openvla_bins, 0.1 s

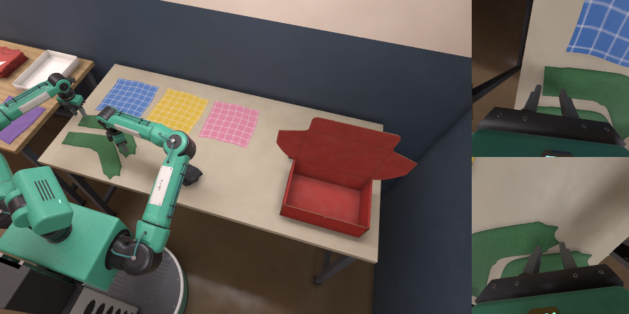R -530 -53 1380, -1 55 84, 46 74 -48, 37. L -802 -222 1492, 0 55 84, 98 15 -9, 38. Base. Camera 2019, 1 -54 -84

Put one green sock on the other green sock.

128 130 135 128 128 128 86 129 132 133 128 127 126 88 128 128 128
